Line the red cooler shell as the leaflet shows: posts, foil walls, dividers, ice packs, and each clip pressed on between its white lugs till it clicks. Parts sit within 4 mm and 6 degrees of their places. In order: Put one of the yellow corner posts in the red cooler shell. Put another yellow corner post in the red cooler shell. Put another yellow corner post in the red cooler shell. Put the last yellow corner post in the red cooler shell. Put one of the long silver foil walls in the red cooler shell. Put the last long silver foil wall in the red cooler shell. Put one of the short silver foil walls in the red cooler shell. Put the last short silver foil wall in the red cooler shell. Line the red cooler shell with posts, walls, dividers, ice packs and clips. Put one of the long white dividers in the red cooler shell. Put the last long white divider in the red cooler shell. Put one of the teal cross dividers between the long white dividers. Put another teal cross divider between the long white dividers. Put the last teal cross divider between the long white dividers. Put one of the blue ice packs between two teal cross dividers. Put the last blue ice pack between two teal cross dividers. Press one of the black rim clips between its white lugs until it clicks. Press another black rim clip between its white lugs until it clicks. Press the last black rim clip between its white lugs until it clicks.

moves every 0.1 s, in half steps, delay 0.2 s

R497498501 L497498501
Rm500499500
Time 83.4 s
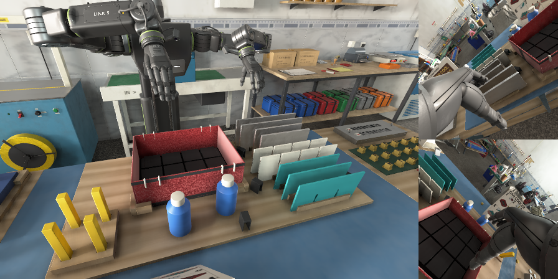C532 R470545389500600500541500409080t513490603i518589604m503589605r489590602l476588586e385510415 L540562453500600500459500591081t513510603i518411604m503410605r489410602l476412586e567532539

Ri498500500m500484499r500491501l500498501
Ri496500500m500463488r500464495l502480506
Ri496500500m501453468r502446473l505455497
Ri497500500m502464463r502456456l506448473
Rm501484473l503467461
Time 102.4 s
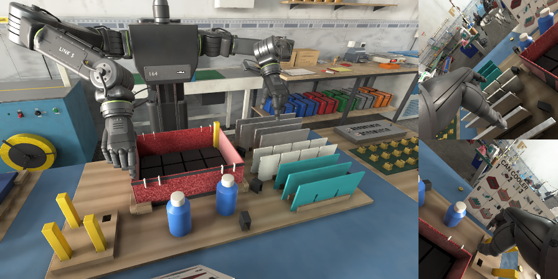C532 R456574338500600501528501404021t512516604i513563605m506537562r492534555l482532550e387509399 L551568405500600500472500596061t513511603i513411604m505463562r492466556l482467550e579532495

R443512419
R461530444498498499500
R477550468
R489560485
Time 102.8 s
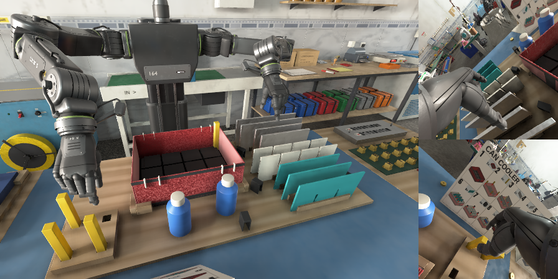C532 R445575320500600501528500404021t512516604i513563605m506537562r492534555l482532550e387515397 L551568405500600500472500596061t513511603i513411604m505463562r492466556l482467550e579532495

R495558496
R500544500
R501526503
hold
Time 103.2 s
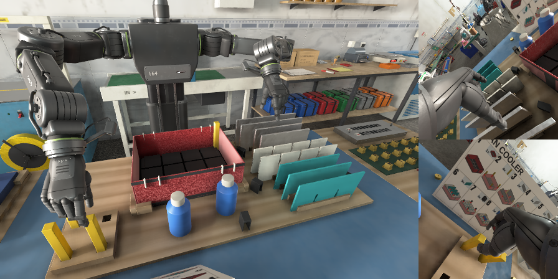C532 R442583315501600500529500404021t512516604i513563605m506537562r492534555l482532550e389522396 L551568405500600500472500596061t513511603i513411604m505463562r492466556l482467550e579532495

hold
hold
hold
hold
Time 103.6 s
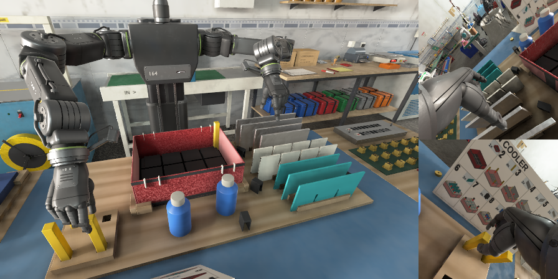C532 R442587315501600500528500404021t512516604i513563605m506537562r492534555l482532550e390524396 L551568405500600500472500596061t513511603i513411604m505463562r492466556l482467550e579532495

hold
R498498504e507496499
hold
hold
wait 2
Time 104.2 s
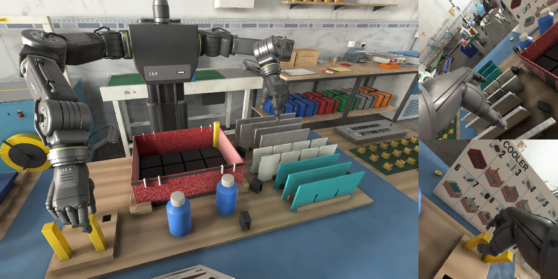C532 R442587316501600500529500404021t512516604i513563605m506537562r492534555l482532550e390523396 L551568405500600500472500596061t513511603i513411604m505463562r492466556l482467550e579532495

Rt501503500i500498500
Rt501505500i500496500
Rt500505500i500496500
Rt500504500i500496500
Rt500504500i500496500
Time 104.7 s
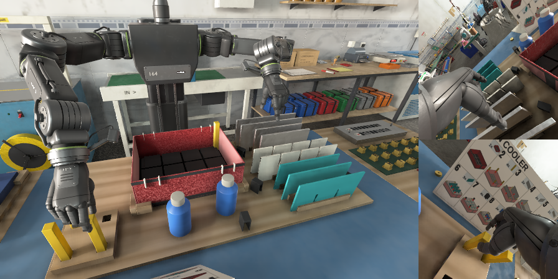C532 R442587316501600500528500404016t513519604i513560605m506537562r492534555l482532550e390523396 L551568405500600500472500596061t513511603i513411604m505463562r492466556l482467550e579532495

Rt500504500i500496500
Rt500504500i500496500
Rt500504500i500496500
Rt500504500i500496500
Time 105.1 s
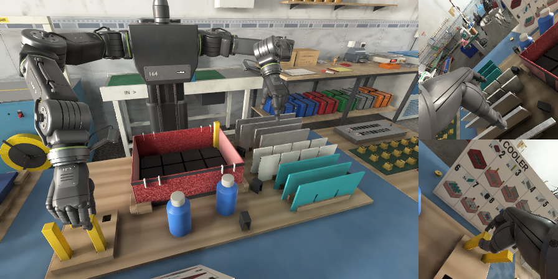C532 R442587316501600500528500404009t513524604i513556605m506536562r492534555l482532550e390523396 L551568405500600500472500596061t513511603i513411604m505463562r492466556l482467550e579532495

Rt500501500i500499500
Rt500505498i501495498m500500499
Rt501510497i502490497m500500497r500500498l501500498
R498496504t501513496i502487496
R498482504m500500497r500500498
